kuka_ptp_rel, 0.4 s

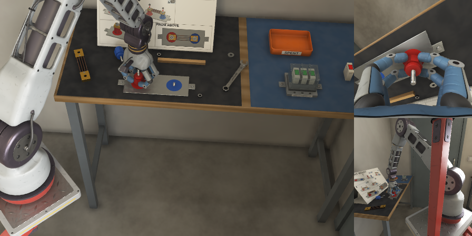R joints -16 40 112 0 29 -95, 758 147 869, 0 0 -100, -37 93 0, 18, tips 18 -17 131, 18 17 131, -18 16 131, -18 -16 131. Torso joints 452. Base. Camera 115 -784 2095, 41 46 -78, 77 -63 3

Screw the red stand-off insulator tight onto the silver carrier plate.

PTP_REL {A1 0.07, A2 0.00, A3 -0.07, A4 -0.03, A5 0.06, A6 0.91}
GRIP(2.7)
SET_thumb({thumb_x 0.2, thumb_y 3.8, thumb_z -3.8})
SET_index({index_x 0.0, index_y -8.6, index_z -5.4})
SET_middle({middle_x 0.0, middle_y -9.0, middle_z -5.6})
SET_ring({ring_x 0.0, ring_y 8.4, ring_z -4.9})
